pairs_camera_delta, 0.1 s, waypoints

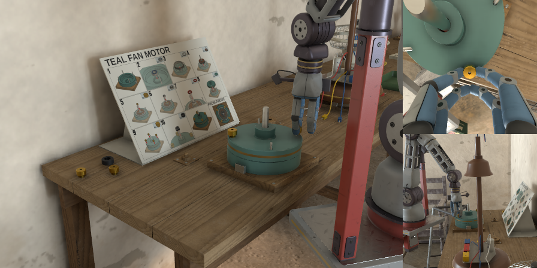R 261 -15 1157, 1 92 38, 35 -36 87, 17, tips 18 -16 146, 18 17 146, -18 5 142, -18 -5 142. Base. Camera 530, 0 -93 -38

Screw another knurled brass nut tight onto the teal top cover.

position x=-3 y=+1 z=-4 rotation rx=+0.3 ry=+16.3 rz=+7.1 grip=-14 thumb thumb_x=+1 thumb_y=+22 thumb_z=-11 index index_x=+0 index_y=-30 index_z=-16 middle middle_x=+0 middle_y=-19 middle_z=-12 ring ring_x=+0 ring_y=+20 ring_z=-11 | base forward=+0 left=-1 turn_left=+0.0
